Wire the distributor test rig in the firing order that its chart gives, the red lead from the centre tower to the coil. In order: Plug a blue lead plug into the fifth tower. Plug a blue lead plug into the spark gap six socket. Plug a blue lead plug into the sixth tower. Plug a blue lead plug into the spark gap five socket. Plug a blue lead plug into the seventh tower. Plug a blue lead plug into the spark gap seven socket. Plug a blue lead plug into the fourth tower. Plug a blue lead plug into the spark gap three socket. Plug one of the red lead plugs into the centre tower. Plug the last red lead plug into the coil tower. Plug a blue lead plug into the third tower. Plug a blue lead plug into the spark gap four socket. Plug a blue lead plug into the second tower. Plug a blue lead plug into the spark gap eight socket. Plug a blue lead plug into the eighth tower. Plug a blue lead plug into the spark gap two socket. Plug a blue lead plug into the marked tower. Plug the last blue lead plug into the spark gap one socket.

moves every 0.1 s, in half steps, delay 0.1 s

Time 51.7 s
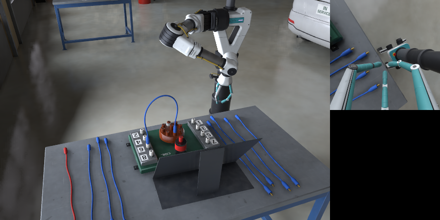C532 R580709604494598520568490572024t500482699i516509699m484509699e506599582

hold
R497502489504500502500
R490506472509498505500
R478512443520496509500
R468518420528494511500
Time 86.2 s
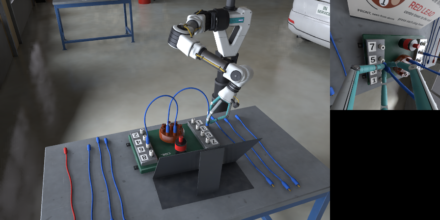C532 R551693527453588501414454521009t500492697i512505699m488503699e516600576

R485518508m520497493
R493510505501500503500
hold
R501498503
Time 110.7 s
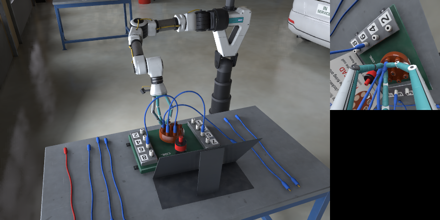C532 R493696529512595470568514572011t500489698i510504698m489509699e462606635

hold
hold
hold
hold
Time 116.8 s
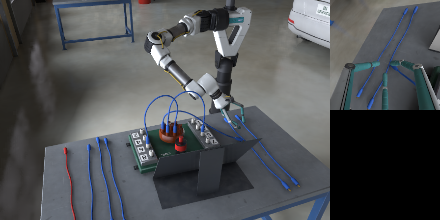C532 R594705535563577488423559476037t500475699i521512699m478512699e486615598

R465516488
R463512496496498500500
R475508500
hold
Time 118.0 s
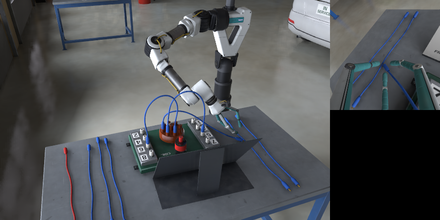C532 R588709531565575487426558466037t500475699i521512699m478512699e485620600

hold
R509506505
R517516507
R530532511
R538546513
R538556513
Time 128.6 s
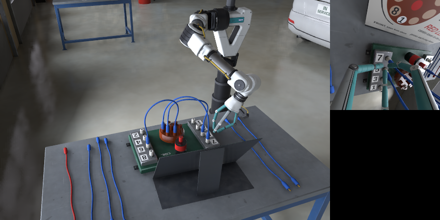C532 R562698518459591506409459509017t500487697i512509698m487507699e532598571

R537524572493586505500i503500501
R536526573494588508500t500498501
R538528574493590512500
R537530576494590515500
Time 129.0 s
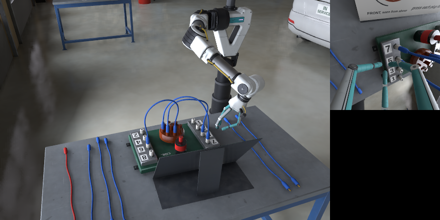C532 R567702528463591519422458546023t500483699i516509699m484509699e534600571

R538530574494588520500
R535530575497588523500
R536528573498586526500
R536530573498586529500
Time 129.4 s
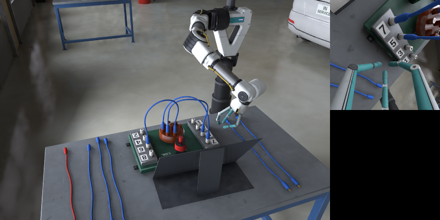C532 R573707541467588534458454578023t500482699i516509699m484509699e536606570

R538528574501584532500e516532499
R537530576501584537500
R538530574502582539500
R536530573503580542500
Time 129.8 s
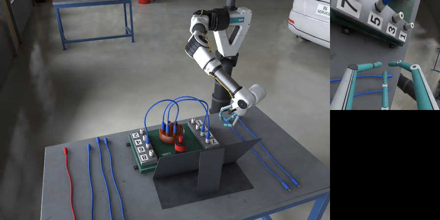C532 R579712554472583548507452587023t500482699i516509699m484509699e538611570

R534530572504576543500
R531528569504570543500
R526522557505556537500
R520516543504542527500
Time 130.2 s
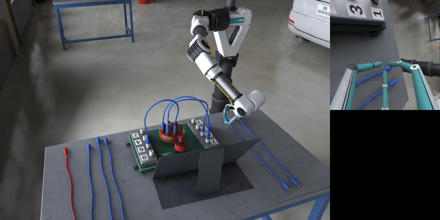C532 R585717566477576561554458573023t500482699i516509699m484509699e541617570

R512508524502524517500
hold
hold
hold
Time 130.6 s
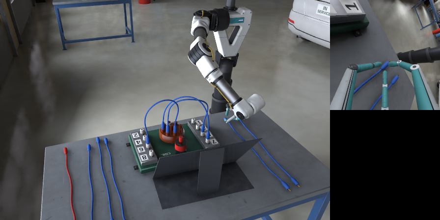C532 R588719572479572566571465561023t500482699i516509699m484509699e542620571

hold
R504508514500502500500
R507518524
R510528532500504500500
R510530532500504500500
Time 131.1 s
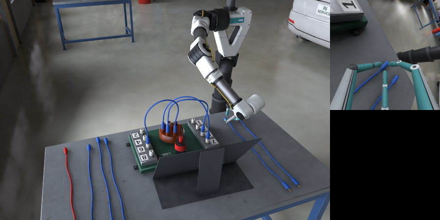C532 R588720574479572567572465560023t500482699i516509699m484509699e542622571

R507534522
R504532514t500503500i498499500m502499500
R502526505t500505500i496498500m504498500
R502516501t500505500i496497500
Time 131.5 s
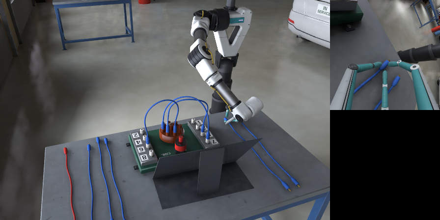C532 R589725577481572567573465559022t500483699i515509699m485509699e542624571

R503508499t500505500i496497500m504498500
Rt500499500i496498500m499500500
R500500509498500499500t500503499i496498499m503497499
R498498517t500511496i486492494m512491495
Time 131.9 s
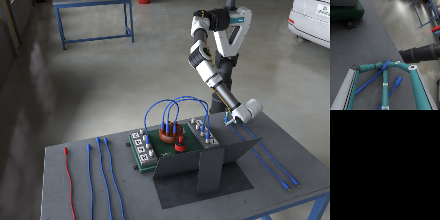C532 R589727577481572567573465559015t500487699i512507700m488508699e543626572

R492496536495500497500t500508497i491495496m508494497
R484494560494500499500t500507498i492496497
R476494584492500498500t500507498m508494497
R471494602492500498500t500508498i491495497m510494497
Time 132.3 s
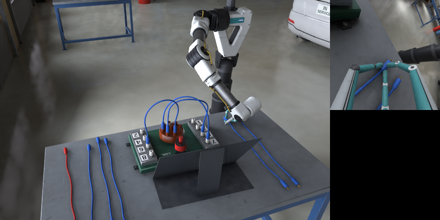C532 R589727581481573565573466559013t500488699i511506699m489508699e538624572

R469494610490500497500t500509497i491494497m511492496
R470496613490500497500t500510497i490494496m512491495e420496523
R471500609493500496500t500511496i489493495m513490494
R473506601493500496500t500512496i488493495m515489493
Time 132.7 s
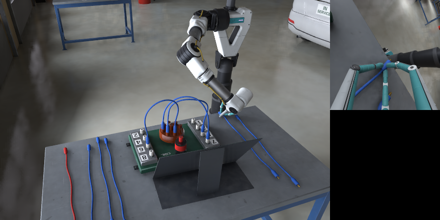C532 R583727597482577561572468561011t500488699i509505699m489508699e526620574

R474516588492498498500i487492495
R480518571492500498500t500513495i486492495m516488493
R487516554
R491512538496500498500t500510496i490495496m512491494
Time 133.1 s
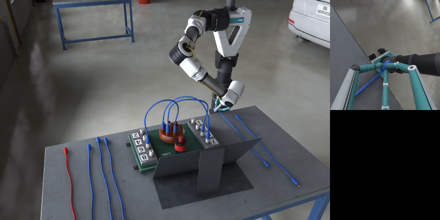C532 R579729612483580557571470563009t500489699i507504697m490508699e518621577

Rt500503499i497498498m504497498
Rt500499500i501500500m499500500
Rt500499500i502501500m499500500
Rt500498500i502501500m499501500
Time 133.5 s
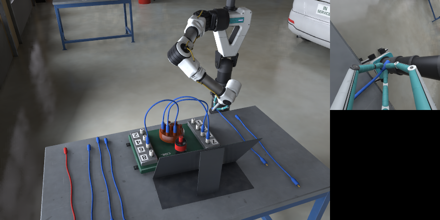C532 R578731616484581556571470564012t500487699i508504697m488509699e516622578

Rt500498500i503501500m498501500
Rt500497500i503501500
Ri503502500
R503498504t500497500i504503501m498500500
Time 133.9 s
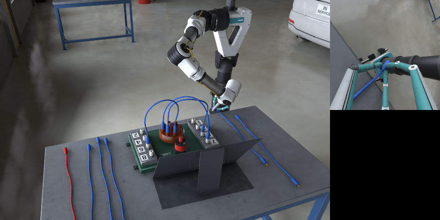C532 R578731616484581556571470564017t500485699i511505697m486510699e516622578

R502498505t500493500i508505501m494502500
R501500507i507504501
Ri505503501
hold
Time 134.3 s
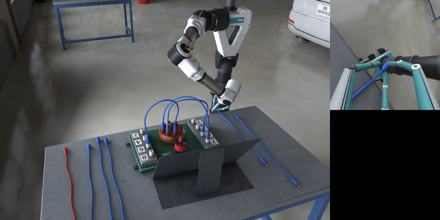C532 R578731617484581556571470564031t500478699i518510698m481512699e516622578

R501498503t500500501
hold
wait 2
R504508505505496503500t500503499i498499500m502498500
R508518506511492506500t500508498i492496498m508495498
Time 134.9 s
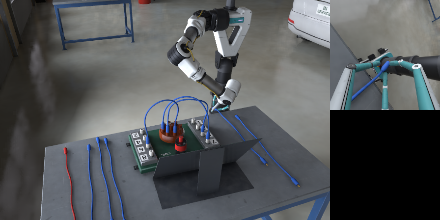C532 R578731617484581556571470564033t500477700i520511699m480512699e516622578

R508518506511492506500t500505500i497498500m503498500
Rt500503501i497499501m503498501
Rt500503501i499499501m502499501
Rt500505500i497498500m503498500
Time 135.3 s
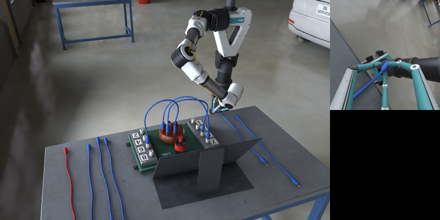C532 R578734618479577560569468565022t500483700i515509699m485509699e521625577

Rt500505500i496498500m504497500
Rt500501500i496498500m504498500
Rt500504498i496497498m504497498
Rt500513495i486491494m515491494
